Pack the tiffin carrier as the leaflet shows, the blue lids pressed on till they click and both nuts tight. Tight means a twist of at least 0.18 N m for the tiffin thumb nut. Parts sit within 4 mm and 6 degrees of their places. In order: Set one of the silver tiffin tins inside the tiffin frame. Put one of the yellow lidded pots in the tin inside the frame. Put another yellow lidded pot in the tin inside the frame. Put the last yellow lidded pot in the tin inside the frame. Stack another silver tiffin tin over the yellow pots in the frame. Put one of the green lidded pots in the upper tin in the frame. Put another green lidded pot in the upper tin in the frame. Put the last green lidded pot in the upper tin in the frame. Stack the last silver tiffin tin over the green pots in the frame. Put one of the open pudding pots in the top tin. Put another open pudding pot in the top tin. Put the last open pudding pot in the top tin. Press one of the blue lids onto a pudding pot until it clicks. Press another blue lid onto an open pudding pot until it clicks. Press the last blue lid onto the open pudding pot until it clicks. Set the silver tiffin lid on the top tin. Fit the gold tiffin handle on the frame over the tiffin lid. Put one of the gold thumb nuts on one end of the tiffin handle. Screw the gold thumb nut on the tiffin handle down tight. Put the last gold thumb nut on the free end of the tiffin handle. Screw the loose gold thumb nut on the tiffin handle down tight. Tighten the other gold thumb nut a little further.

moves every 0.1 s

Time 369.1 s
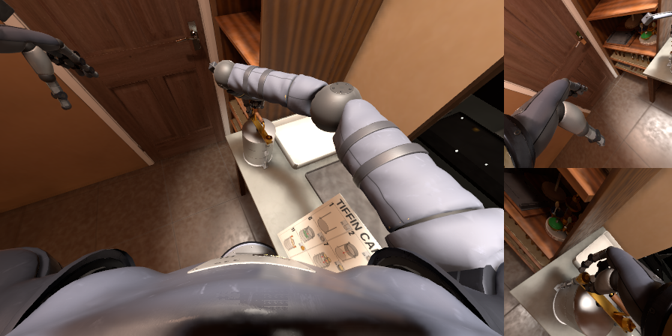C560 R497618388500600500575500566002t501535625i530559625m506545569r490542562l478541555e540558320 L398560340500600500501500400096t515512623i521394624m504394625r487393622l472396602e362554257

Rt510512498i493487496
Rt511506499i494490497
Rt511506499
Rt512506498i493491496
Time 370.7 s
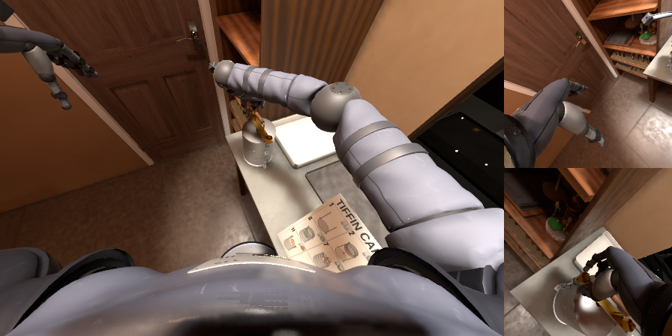C560 R497618388500600500575500566016t507525625i524567626m506545569r490542562l478541555e540558320 L398560340500600500501500400096t515512623i521394624m504394625r487393622l472396602e362554257

Rt489509500i511492500
Rt498510499i503491499
Rt507512499i496488498
Rt510513498i492487496
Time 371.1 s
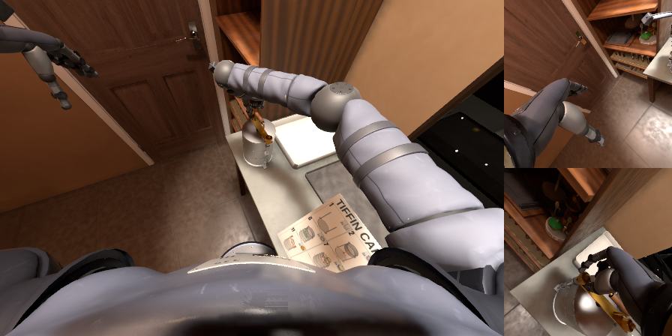C560 R497618388500600500575500566002t502535625i531559625m506545569r490542562l478541555e540558320 L398560340500600500501500400096t515512623i521394624m504394625r487393622l472396602e362554257

Rt511507499i494490497
Ri494491496
Rt511506499i494491496
Rt512507498i493491496
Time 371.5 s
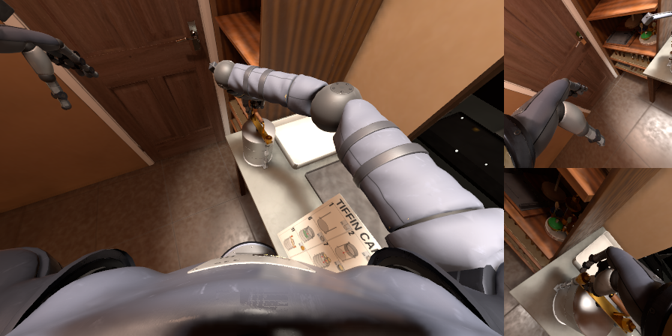C560 R497618388500600500575500566005t505533625i527560626m506545569r490542562l478541555e540558320 L397560340500600500501500400096t515512623i521394624m504394625r487393622l472396602e362554257

Rt512508497i493490496
Rt512510497i493490496
Rt512511497i494489496
Rt511513496i495488496
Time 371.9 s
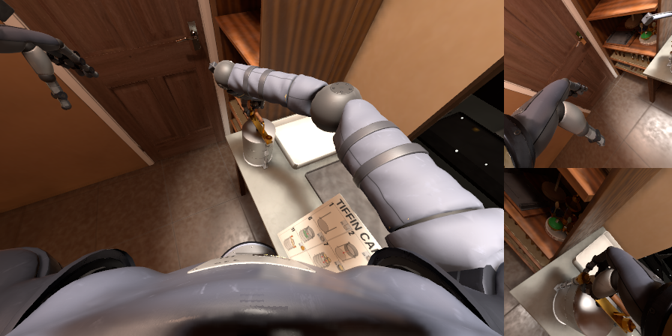C560 R497618388500600500575500566010t513529625i518563626m506545569r490542562l478541555e540558320 L397560340500600500501500400096t515512623i521394624m504394625r487393622l472396602e362554257

R500500500
Rt504500499i498502500
Rt502497500i499505500
Rt501496500
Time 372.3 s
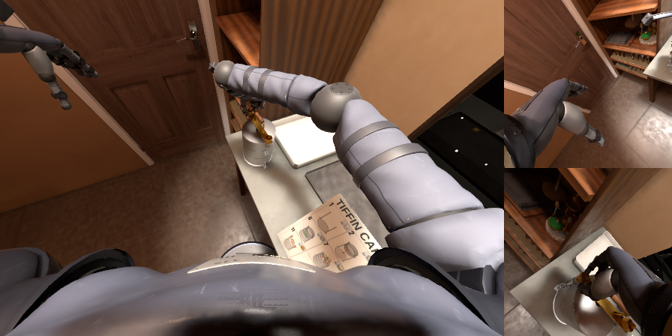C560 R497618388500600500575500566014t517526625i515566626m506545569r490542562l478541555e540558320 L398560340500600500501500400096t515512623i521394624m504394625r487393622l472396602e362554257

Rt496497500i504503500
Rt489500500i510500500
Rt484505500i515495500
Rt485508500i513493500
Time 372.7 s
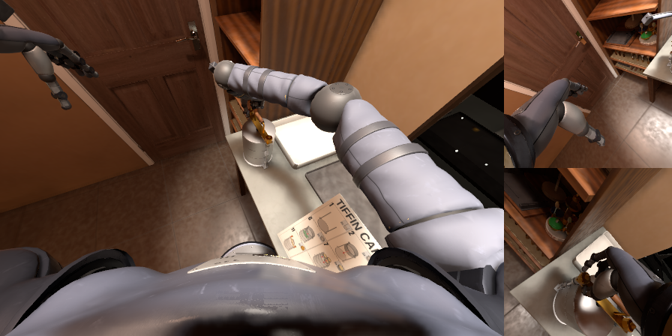C560 R497618388500600500575500566016t507525625i525567626m506545569r490542562l478541555e540558320 L398560340500600500501500400096t515512623i521394624m504394625r487393622l472396602e362554257

Rt494509499i506492499
Rt504511499i498490498
Rt510513498i493487496
Rt511508499i493490497
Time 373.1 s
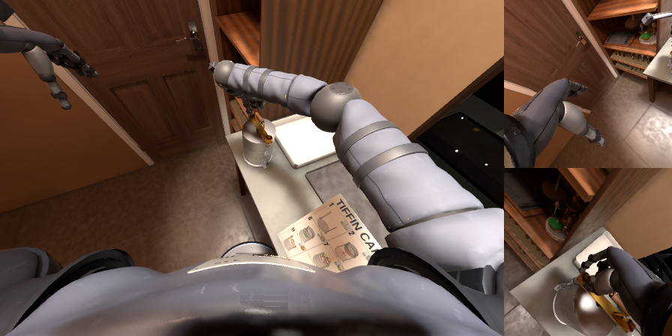C560 R497618388500600500575500566002t502535624i529558625m506545569r490542562l478541555e540558319 L398560340500600500501500400096t515512623i521394624m504394625r487393622l472396602e362554257

hold
Rt511507499i494491497
Rt511508498i494490496
Rt511509497i493490496
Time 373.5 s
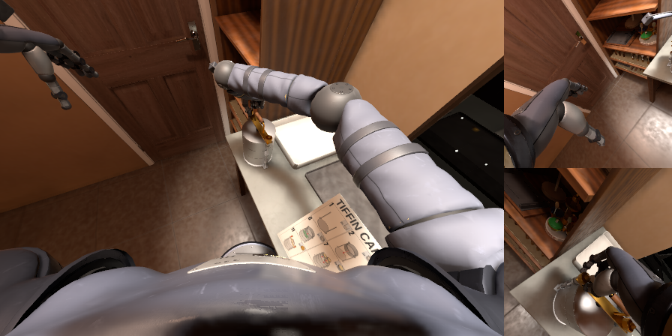C560 R497618388500600500575500566006t506532625i526561626m506545569r490542562l478541555e540558320 L398560340500600500501500400096t515512623i521394624m504394625r487393622l472396602e362554257

Rt511510497i493490496
Rt512511496i494489495
Rt511513496i495489496
hold
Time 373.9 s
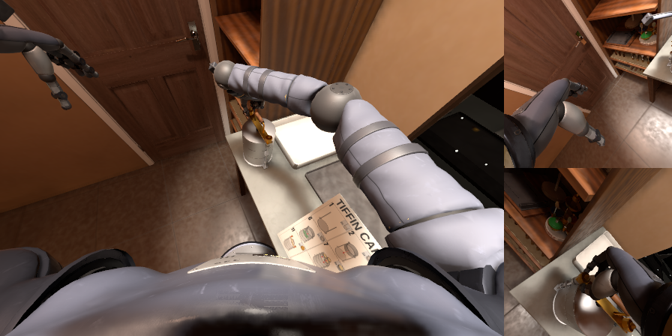C560 R497618388500600500575500566011t514528625i517563625m506545569r490542562l478541555e540558320 L397560340500600500501500400096t515512623i521394624m504394625r487393622l472396602e362554257

Rt504500500i497501500
Rt502498499i498503500
Rt502496500i499505500
R500500500t499497500i501504500
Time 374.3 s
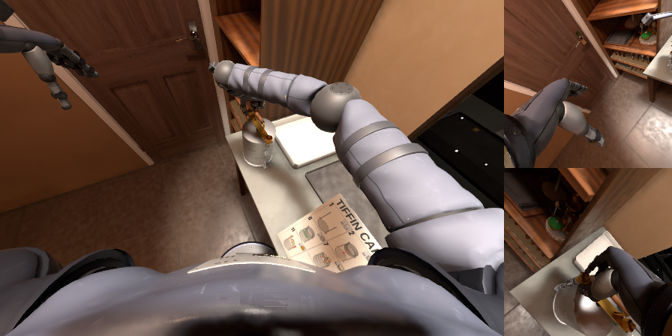C560 R497618388500600500575500566015t517526625i515566626m506545569r490542562l478541555e540558320 L398560340500600500501500400096t515512623i521394624m504394625r487393622l472396602e362554257

Rt492499500i508502500
Rt485503500i513497500
Rt484507500i515493500
Rt490509500i509492500
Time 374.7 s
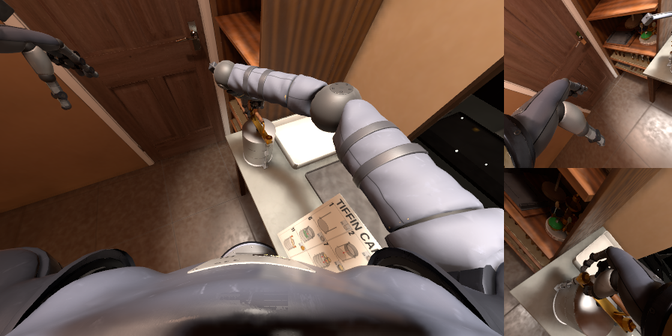C560 R497618388500600500575500566011t501528625i530564626m506545569r490542562l478541555e540558320 L398560340500600500501500400096t515512623i521394624m504394625r487393622l472396602e362554257

Rt500511499i501490498
Rt508513499i495488497
Rt510512498i492487496
Rt511507499i494490497
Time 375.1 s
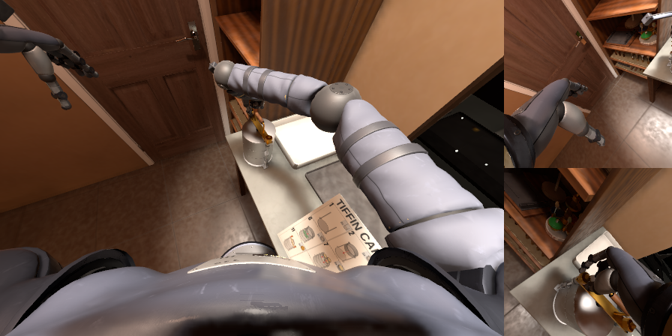C560 R497618388500600500575500566001t502536624i529559626m506545569r490542562l478541555e540558319 L398560340500600500501500400096t515512623i521394624m504394625r487393622l472396602e362554257

Rt511506499i494491497
Ri494491496
Rt511508498i493491496
Rt512509497i493490496
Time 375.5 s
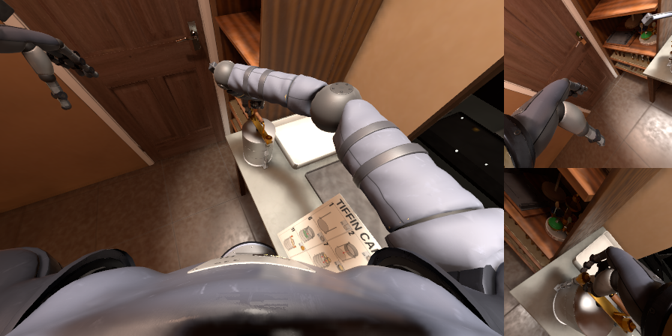C560 R497618388500600500575500566007t507532625i525561626m506545569r490542562l478541555e540558319 L398560340500600500501500400096t515512623i521394624m504394625r487393622l472396602e362554257

Rt512510496i493490496
Rt512511496i494489496
Rt510513496i495488496
Rt508514496
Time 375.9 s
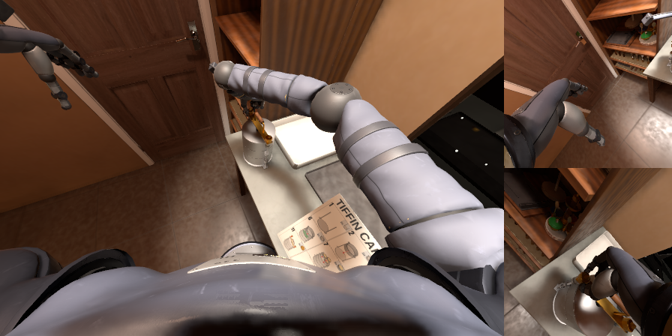C560 R497618388500600500575500566011t514528625i517563626m506545569r490542562l478541555e540558320 L397560340500600500501500400096t515512623i521394624m504394625r487393622l472396602e362554257

Rt503499500i498502500
Rt502496500i499505500
Rt500496500i500505500
Rt495498500i505503500
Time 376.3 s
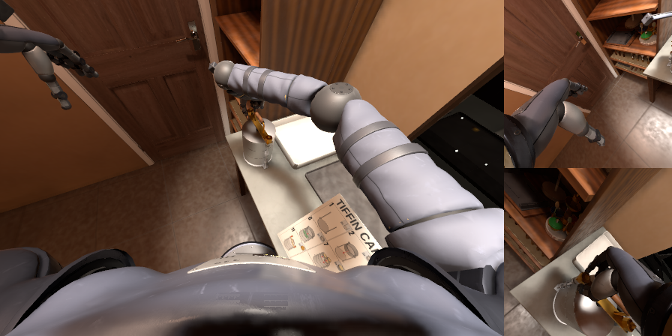C560 R497618388500600500575500566017t517525625i515567626m506545569r490542562l478541555e540558320 L398560340500600500501500400096t515512623i521394624m504394625r487393622l472396602e362554257

Rt487502500i511499500
Rt484506500i515494500
Rt487508499i512492499
Rt496509499i505491499
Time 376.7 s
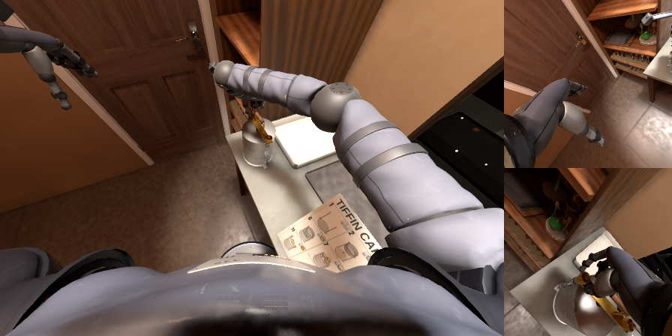C560 R497618388500600500575500566008t500530625i531561625m506545569r490542562l478541555e540558320 L398560340500600500501500400096t515512623i521394624m504394625r487393622l472396602e362554257

Rt505511499i497489498
Rt510513499i493488497
Rt511508500i493490497
Rt510507499
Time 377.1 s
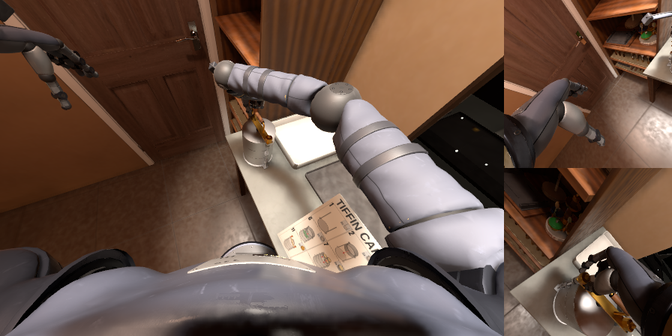C560 R497618388500600500575500566003t504534625i529559626m506545569r490542562l478541555e540558320 L398560340500600500501500400096t515512623i521394624m504394625r487393622l472396602e362554257

Rt511507498i494491496
Rt511508498i493491496
Rt511509497i492491496
Rt512510497i493490496
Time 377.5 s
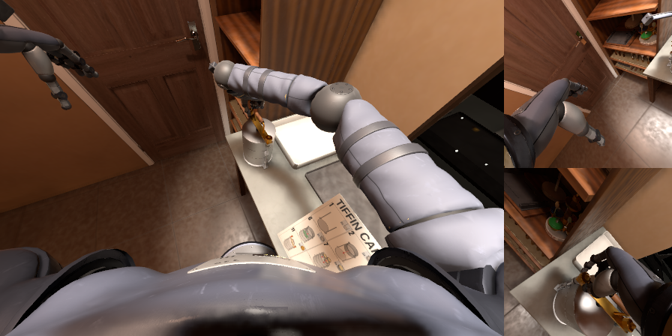C560 R497618388500600500575500566008t508530625i523562626m506545569r490542562l478541555e540558319 L398560340500600500501500400096t515512623i521394624m504394625r487393622l472396602e362554257

Rt511511496i494489496
Rt510513496i495488496
hold
Rt504500500i498501500
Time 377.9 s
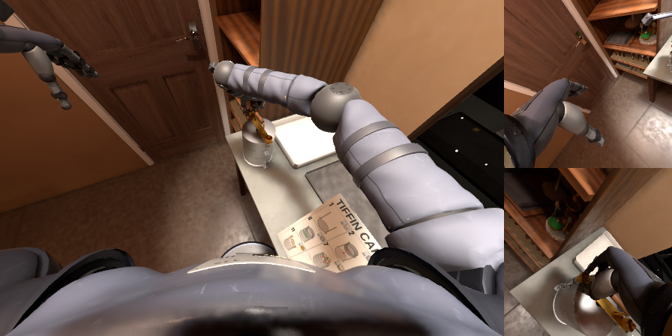C560 R497618388500600500575500566011t516528625i515563626m506545569r490542562l478541555e540558320 L397560340500600500501500400096t515512623i521394624m504394625r487393622l472396602e362554257

Rt502497499i499504500
Rt501496500i499505500
Rt497497500i502504500
Rt490500500i509501500
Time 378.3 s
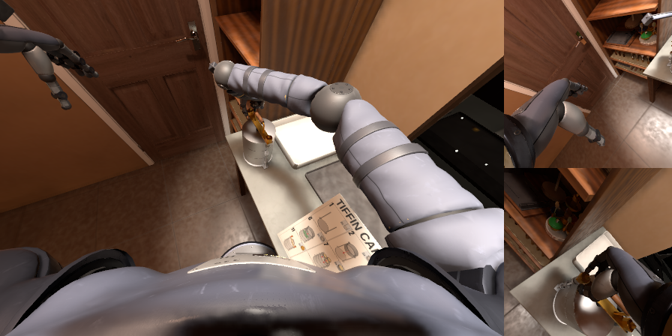C560 R497618388500600500575500566017t516524625i516568626m506545569r490542562l478541555e540558319 L398560340500600500501500400096t515512623i521394624m504394625r487393622l472396602e362554257

Rt485504500i515496500
Rt485508500i515493500
Rt492509499i508492499
Rt501511499i499490498
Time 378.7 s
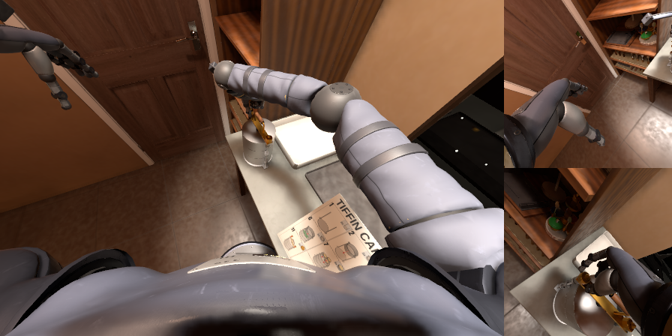C560 R497618388500600500575500566006t500532625i532561625m506545569r490542562l478541555e540558320 L398560340500600500501500400096t515512623i521394624m504394625r487393622l472396602e362554257

Rt509512499i493487497
Rt510511499i493487497
Rt510507499i494490497
Rt511506499i494491496
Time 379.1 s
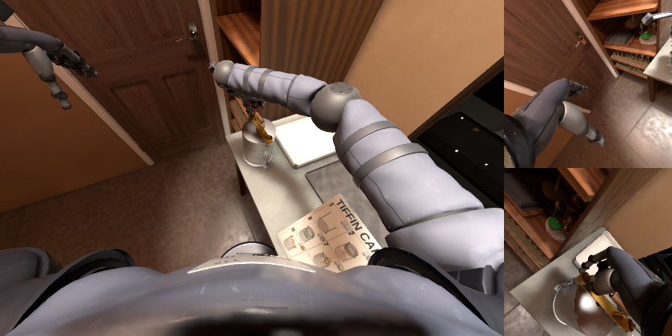C560 R497618388500600500575500566002t503535625i529559626m506545569r490542562l478541555e540558320 L398560340500600500501500400096t515512623i521394624m504394625r487393622l472396602e362554257

Ri493491496
Rt512508498i493491496
Rt512509497i493490496
Rt512510496i493490495
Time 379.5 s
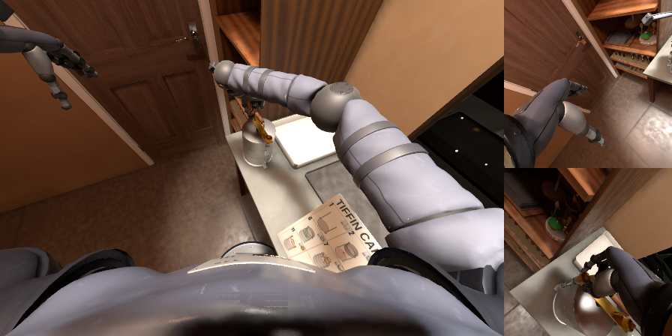C560 R497618388500600500575500566008t509530625i523562626m506545569r490542562l478541555e540558320 L398560340500600500501500400096t515512623i521394624m504394625r487393622l472396602e362554257

Rt512512496i494489496
Ri496488496
hold
Rt503498500i498502500
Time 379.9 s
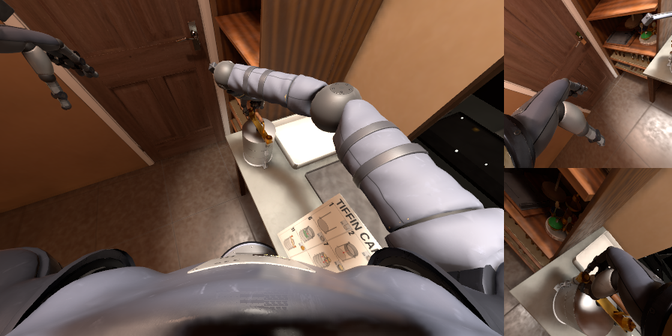C559 R497618388500600500575500566011t516529625i516564626m506545569r490542562l478541555e540558320 L397560340500600500501500400096t515512623i521394624m504394625r487393622l472396602e362554257

Rt502495500i498505500
Rt500496500i500505500
Rt493498500i506502500
R500500500t486503500i512498500
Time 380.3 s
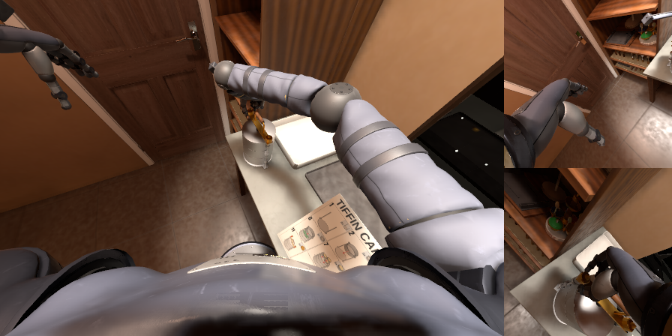C560 R497618388500600500575500566017t513524625i519568626m506545569r490542562l478541555e540558319 L398560340500600500501500400096t515512623i521394624m504394625r487393622l472396602e362554257

Rt484507500i515494500
Rt489508499i511492499
Rt498510499i503491499
Rt506512499i495488498
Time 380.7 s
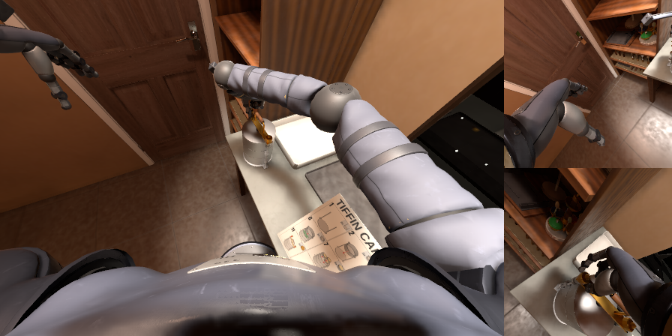C560 R497618388500600500575500566003t501534624i531559625m506545569r490542562l478541555e540558319 L398560340500600500501500400096t515512623i521394624m504394625r487393622l472396602e362554257

Rt510513499i493487497
Rt511507500i494490497
Rt511506499i494491496
Ri493491496
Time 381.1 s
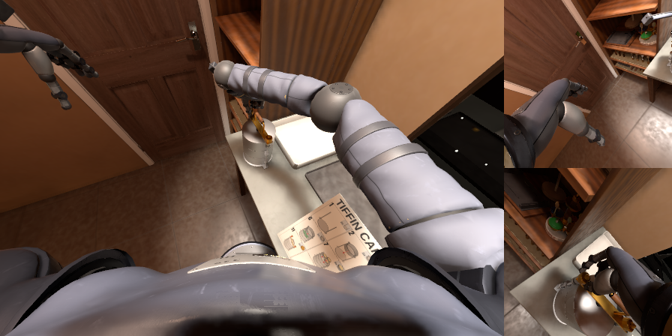C560 R497618388500600500575500566003t504534625i529559626m506545569r490542562l478541555e540558320 L398560340500600500501500400096t515512623i521394624m504394625r487393622l472396602e362554257

Rt511508498i493491496
Rt511509497i493490496
Rt512510496i494490495
Rt512511496i494489496
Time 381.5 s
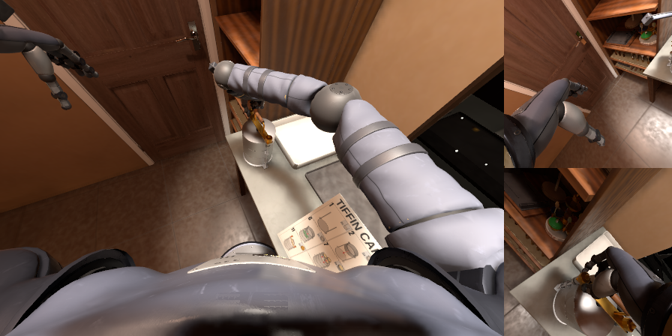C560 R497619388500600500575500566009t511530625i521563626m506545569r490542562l478541555e540558319 L398560340500600500501500400096t515512623i521394624m504394625r487393622l472396602e362554257

Ri495488496
Rt509514496
Rt503499500i497501500
Rt502496500i499504500
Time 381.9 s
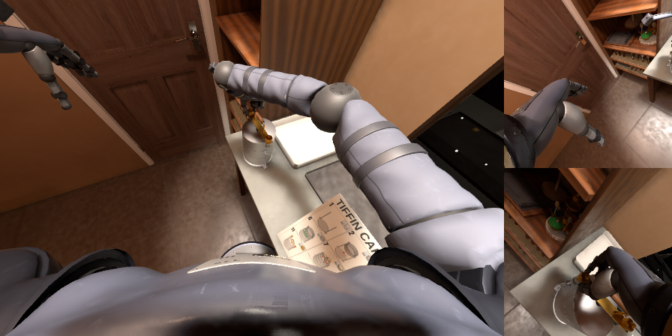C560 R497619388500600500575500566012t517527625i515564626m506545569r490542562l478541555e540558320 L398560340500600500501500400096t515512623i521394624m504394625r487393622l472396602e362554257

Ri499505500
Rt496497500i504503500
Rt488501500i510500500
Rt484505500i515495500
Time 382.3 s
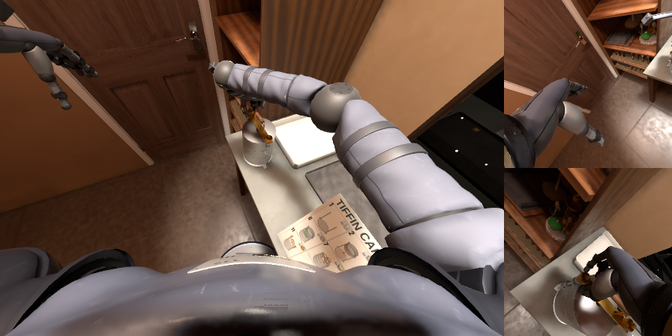C560 R497618388500600500575500566016t510525625i522567626m506545569r490542562l478541555e540558319 L398560340500600500501500400096t515512623i521394624m504394625r487393622l472396602e362554257

Rt485508499i513493499
Rt494509499i506492499
Rt503511499i498490498
Rt509513499i493487497
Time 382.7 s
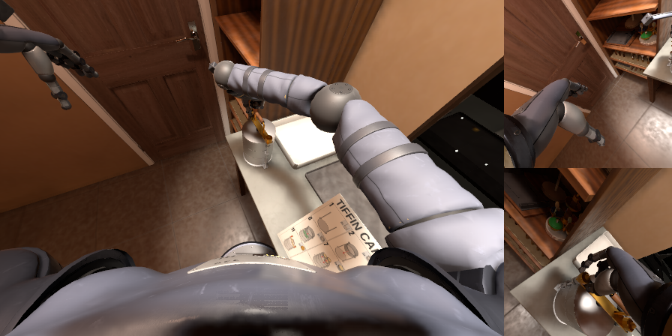C560 R497618388500600500575500566002t502535624i530559625m506545569r490542562l478541555e540558319 L398560340500600500501500400096t515512623i521394624m504394625r487393622l472396602e362554257

Rt511508500
Ri494491497
Rt511506499i494491497
Rt511507498i493491496
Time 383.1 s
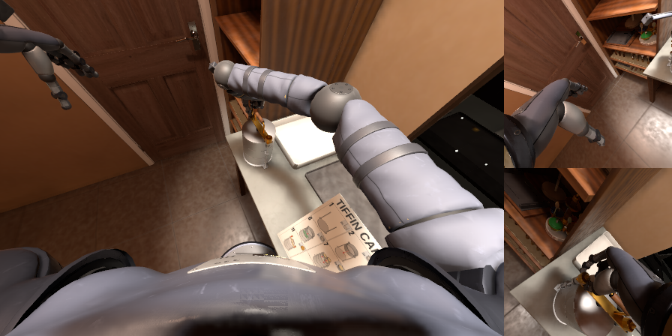C560 R497618388500600500575500566004t505533625i527560626m506545569r490542562l478541555e540558320 L398560340500600500501500400096t515512623i521394624m504394625r487393622l472396602e362554257

Rt511508497i493490496
Rt512509497i493490496
Rt512511496i494489496
Rt511512496i495488496
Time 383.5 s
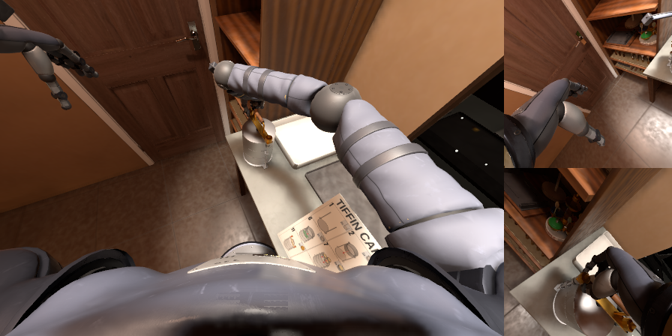C560 R497618388500600500575500566010t512529625i519563626m506545569r490542562l478541555e540558320 L397560340500600500501500400096t515512623i521394624m504394625r487393622l472396602e362554257

Rt509514496i497488496
Rt504500500i497501500
R500500500t502498500i498503500
Rt502496500i499505500
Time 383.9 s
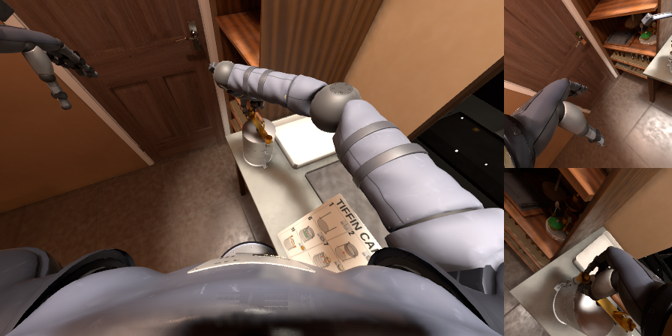C560 R497618388500600500575500566013t516527625i515565626m506545569r490542562l478541555e540558320 L397560340500600500501500400096t515512623i521394624m504394625r487393622l472396602e362554257

Rt499497499i501504499
Rt492499499i508502499
Rt485503500i513497500
Rt484507500i515493500
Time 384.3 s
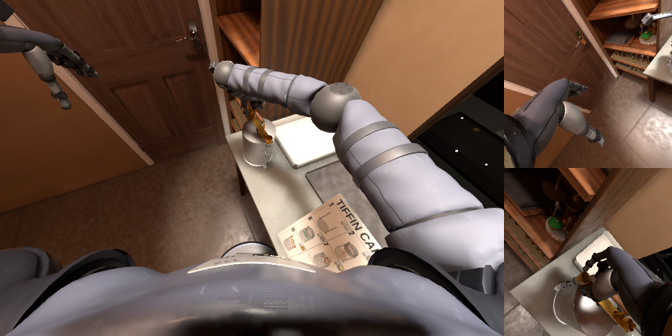C560 R497619388500600500575500566016t510525624i523568625m506545569r490542562l478541555e540558319 L398560340500600500501500400096t515512623i521394624m504394625r487393622l472396602e362554257

Rt490508500i509492500
Rt500510500i501490499
Rt507512499i494488497
Rt510513498i492487496
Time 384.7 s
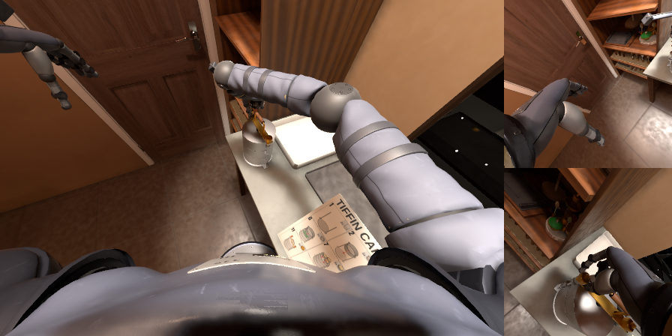C560 R497618388500600500575500566002t502535625i530558625m506545569r490542562l478541555e540558319 L398560340500600500501500400096t515512623i521394624m504394625r487393622l472396602e362554257

Rt511507499i494490497
Ri494491497
Rt511507498i494491496
Rt511508498i493490496
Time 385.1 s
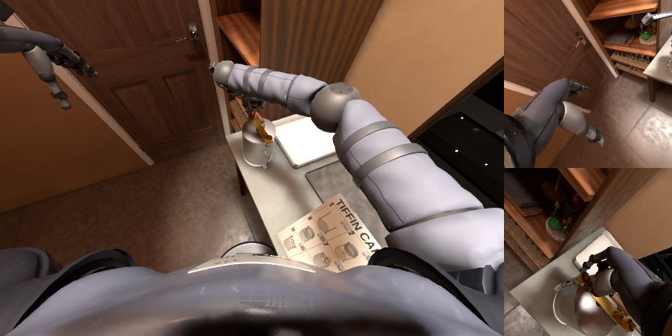C560 R497618388500600500575500566005t506533625i527560626m506545569r490542562l478541555e540558320 L398560340500600500501500400096t515512623i521394624m504394625r487393622l472396602e362554257

Rt511509497i493490496
Rt511510497i493489496
Rt511512496i494489496
Rt510513496i496488496
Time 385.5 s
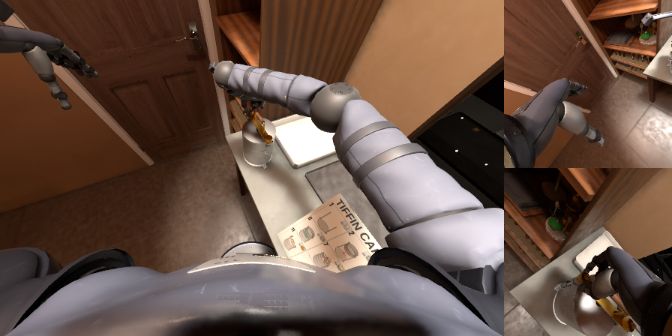C560 R497619388500600500575500566011t514528625i518563626m506545569r490542562l478541555e540558319 L398560340500600500501500400096t515512623i521394624m504394625r487393622l472396602e362554257

hold
Rt503499500i498502500
Rt502496500i499505500
Rt500496500
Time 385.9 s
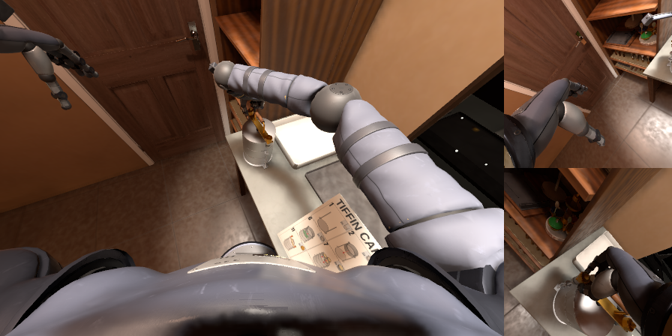C560 R497619388500600500575500566015t517526625i515566626m506545569r490542562l478541555e540558320 L398560340500600500501500400096t515512623i521394624m504394625r487393622l472396602e362554257

Rt495498500i505503500
Rt487502500i511499500
Rt483506500i515495500
Rt487508499i512492499
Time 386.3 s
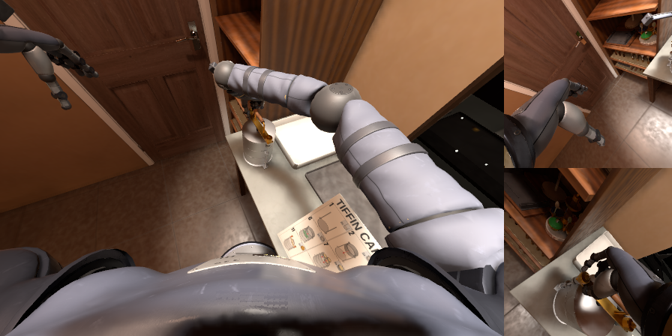C560 R497619388500600500575500566013t503527625i528565626m506545569r490542562l478541555e540558319 L398560340500600500501500400096t515512623i521394624m504394625r487393622l472396602e362554257

Rt496509499i505491499
Rt505511499i497489498
Rt510513499i493487497
Rt511507499i493490497
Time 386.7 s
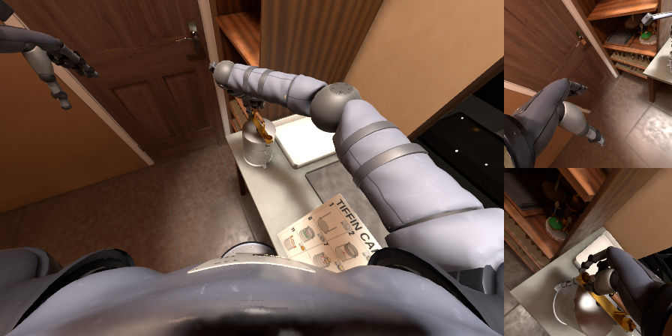C560 R497618388500600500575500566001t503535625i530558626m506545569r490542562l478541555e540558319 L398560340500600500501500400096t515512623i521394624m504394625r487393622l472396602e362554257

hold
Rt510506498i493491496
Rt510508498i493491496
Rt511509497i493491495
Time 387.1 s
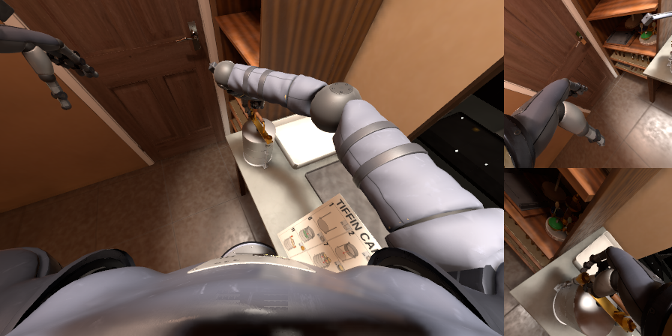C560 R497618388500600500575500566006t506532625i526560626m506545569r490542562l478541555e540558319 L397560340500600500501500400096t515512623i521394624m504394625r487393622l472396602e362554257

Rt512510497i494490496
Rt511511496i494489496
Rt511512496i495488496
hold
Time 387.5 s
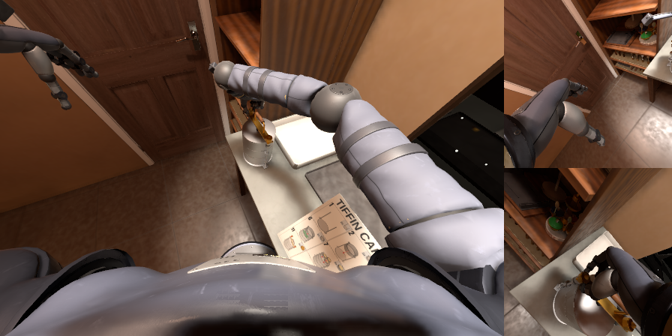C560 R497619388500600500575500566011t514529625i518563626m506545569r490542562l478541555e540558320 L397560340500600500501500400096t515512623i521394624m504394625r487393622l472396602e362554257

Rt503500500i497501500
Rt502497500i499504500
Rt501496500i499505500
Rt498497500i503504500
